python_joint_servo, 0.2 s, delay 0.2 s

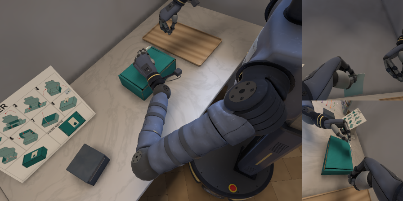R joints 113 56 -124 115 90 -35 10, 505 -175 186, 0 0 -100, 67 74 0, 0, tips 14 40 124, 22 49 125, 4 49 125, -12 51 122, -27 53 110. L joints 47 41 -85 110 108 46 -28, 538 0 196, 59 -75 -30, -56 -11 -82, 0, tips 16 -43 123, 17 -52 125, 6 -45 63, -10 -43 56, -22 -42 51. Torso joints 686. Base. Camera 115 508 811, 36 -40 -84, -86 -50 -13
right.servo_j([1.977, 0.978, -2.159, 2.003, 1.568, -0.619, 0.178])
right.gripper.move(0.000)
right.move_thumb(0.014, 0.040, 0.124)
right.move_index(0.022, 0.049, 0.125)
right.move_middle(0.004, 0.049, 0.125)
right.move_ring(-0.012, 0.051, 0.122)
right.move_little(-0.027, 0.053, 0.110)
left.servo_j([0.826, 0.716, -1.491, 1.924, 1.887, 0.796, -0.484])
left.gripper.move(0.000)
left.move_thumb(0.016, -0.043, 0.123)
left.move_index(0.017, -0.052, 0.125)
left.move_middle(0.006, -0.045, 0.063)
left.move_ring(-0.010, -0.043, 0.056)
left.move_little(-0.022, -0.042, 0.051)
torso.move(0.686)
base.move(0.000, 0.000, 0.000)

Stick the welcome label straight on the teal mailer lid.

right.servo_j([1.880, 0.846, -2.142, 1.860, 1.568, -0.554, 0.178])
right.move_thumb(0.015, 0.043, 0.123)
right.move_index(0.021, 0.051, 0.125)
left.servo_j([0.772, 0.688, -1.537, 1.808, 1.725, 0.837, -0.342])
left.move_thumb(0.020, -0.058, 0.117)
left.move_index(0.020, -0.036, 0.117)
